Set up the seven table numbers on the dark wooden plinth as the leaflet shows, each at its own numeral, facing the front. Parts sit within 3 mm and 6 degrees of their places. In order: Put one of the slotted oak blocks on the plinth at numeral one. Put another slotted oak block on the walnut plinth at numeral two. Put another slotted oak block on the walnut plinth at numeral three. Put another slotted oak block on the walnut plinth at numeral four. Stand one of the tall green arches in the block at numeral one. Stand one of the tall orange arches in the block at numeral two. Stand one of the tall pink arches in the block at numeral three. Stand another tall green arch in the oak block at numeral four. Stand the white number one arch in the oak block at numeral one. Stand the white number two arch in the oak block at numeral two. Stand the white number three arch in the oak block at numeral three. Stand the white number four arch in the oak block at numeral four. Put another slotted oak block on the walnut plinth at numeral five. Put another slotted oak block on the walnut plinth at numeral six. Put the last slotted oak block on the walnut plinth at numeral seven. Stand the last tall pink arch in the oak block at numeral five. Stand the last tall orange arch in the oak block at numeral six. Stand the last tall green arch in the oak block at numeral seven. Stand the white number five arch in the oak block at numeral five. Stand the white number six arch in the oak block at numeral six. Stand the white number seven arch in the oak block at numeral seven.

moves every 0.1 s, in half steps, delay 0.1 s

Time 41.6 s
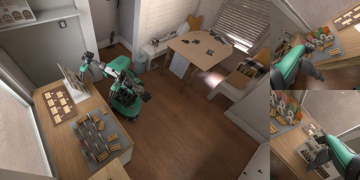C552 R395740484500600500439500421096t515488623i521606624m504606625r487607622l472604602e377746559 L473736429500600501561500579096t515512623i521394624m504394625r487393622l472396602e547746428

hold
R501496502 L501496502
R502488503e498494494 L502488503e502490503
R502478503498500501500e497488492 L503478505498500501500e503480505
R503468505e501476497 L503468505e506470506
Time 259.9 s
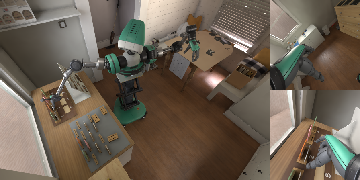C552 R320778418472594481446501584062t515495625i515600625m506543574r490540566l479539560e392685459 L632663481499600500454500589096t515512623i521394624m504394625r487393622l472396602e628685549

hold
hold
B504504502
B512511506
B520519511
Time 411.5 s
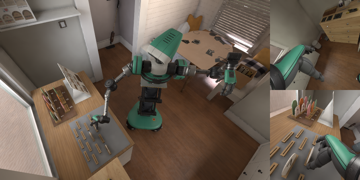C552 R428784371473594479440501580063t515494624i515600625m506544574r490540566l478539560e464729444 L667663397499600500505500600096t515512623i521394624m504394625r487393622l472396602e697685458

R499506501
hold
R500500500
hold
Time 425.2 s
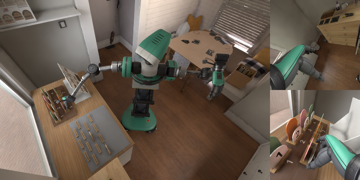C552 R345786421474594479439500579062t515494624i515600625m506543574r490540566l478540559e422709472 L644663391499600500504500600096t515512623i521394624m504394625r487393622l472396602e674685453

R525432483501506496500
R549446467506514492500
R564476456506518489500
R566506453506520489500
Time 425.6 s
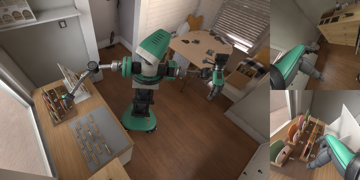C552 R352773417476596483444501583062t515494624i515600625m506543574r490540566l479539560e422703473 L645663392499600500504500600096t515512623i521394624m504394625r487393622l472396602e674685453

R554518463506516492500
R535516476503510494500
R517508489
hold
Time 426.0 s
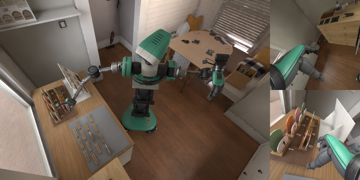C552 R362776410480597488453501588062t515494624i515600625m506543574r490540566l479539560e423711467 L644663391499600500504500600096t515512623i521394624m504394625r487393622l472396602e674685453

hold
hold
hold
B504505506
B511516517
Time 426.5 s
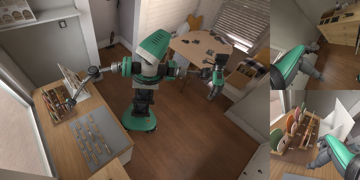C552 R362776410480597488453502588062t515494624i515600625m506543574r490540566l479539560e424712467 L645663391499600500504500600096t515512623i521394624m504394625r487393622l472396602e674685453

B519527529
B524537539
B529545546
B532549551
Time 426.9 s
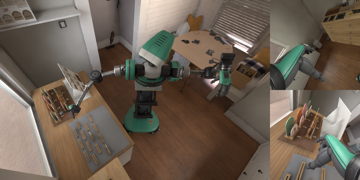C552 R378776388482597486446502584062t515494624i515600625m506543574r490540566l479539560e436712449 L661662392500600500496500600096t515512623i521394624m504394625r487393622l472396602e687685455

B532550553
B531550552
B529546547
B525538540
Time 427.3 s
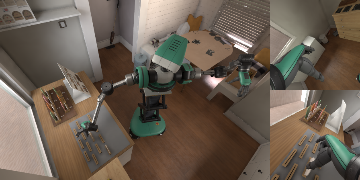C552 R418776348483597483434501575062t515494624i515600625m506543574r490540566l479539560e464712417 L697663396499600500480500598096t515512623i521394624m504394625r487393622l472396602e711685463

B519529531
B513518520
B505507508
hold
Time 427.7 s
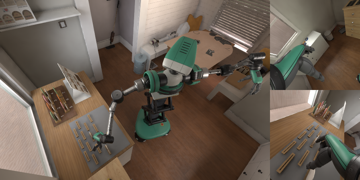C552 R445775327484597482427501568062t515494624i515600625m506543574r490540566l479539560e483712400 L719663401498600500471499596096t515512623i521394624m504394625r487393622l472396602e725685469

hold
hold
hold
hold
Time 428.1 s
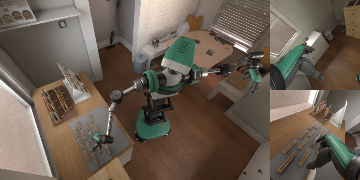C552 R444776327485597482427502568062t515494624i515600625m506543574r490540566l479539560e484712400 L716662403500600500471500596096t515512623i521394624m504394625r487393622l472396602e725685470

hold
hold
R498502501
R515504495502504499500
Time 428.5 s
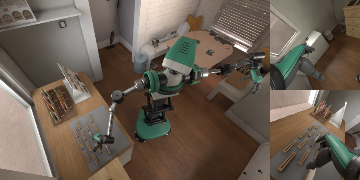C552 R445776326485597482427502568062t515494624i515600625m506543574r490540566l479539560e484712400 L717663402499600500471500596096t515512623i521394624m504394625r487393622l472396602e725685470

R539508488505508496500
R563514483506514495500
R576522479508518494500
R574530478508518494500
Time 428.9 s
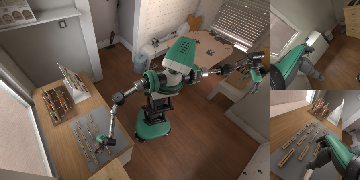C552 R452778325487598485431502572062t515494624i515600625m506543574r490540566l479539560e487716396 L717663402499600500471500596096t515512623i521394624m504394625r487393622l472396602e725685470

R560536482506514495500
R534534492505508496500
R511528499
R498516501
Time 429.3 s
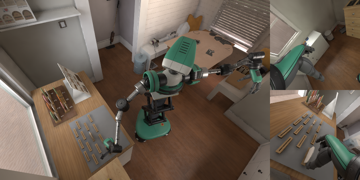C552 R465785321490599491439501579062t515494624i515600625m506543574r490540566l479539560e496724388 L717663402499600500471500596096t515512623i521394624m504394625r487393622l472396602e725685470

R498506501
R500500500
hold
hold
hold
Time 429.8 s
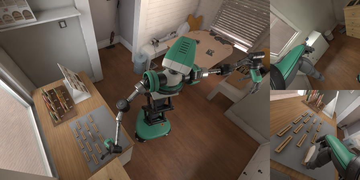C552 R465787321490599491439501579062t515494624i515600625m506543574r490540566l479539560e497725387 L717663402499600500471500596096t515512623i521394624m504394625r487393622l472396602e725685470

hold
hold
hold
R502500499
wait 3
R500512500
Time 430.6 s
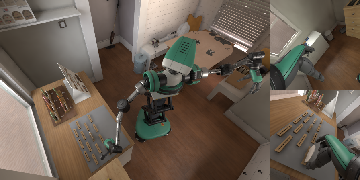C552 R465787321490599491439501579062t515494624i515600625m506543574r490540566l479539560e497725387 L717663402499600500471500596096t515512623i521394624m504394625r487393622l472396602e725685470

R500526500
R500532500
R500528500
R500520500
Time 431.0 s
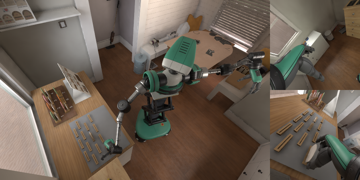C552 R465792321490599491439501579062t515494624i515600625m506543574r490540566l479539560e498727387 L717663402499600500471500596096t515512623i521394624m504394625r487393622l472396602e725685470

R500512500
hold
hold
Rt500504500i500496500
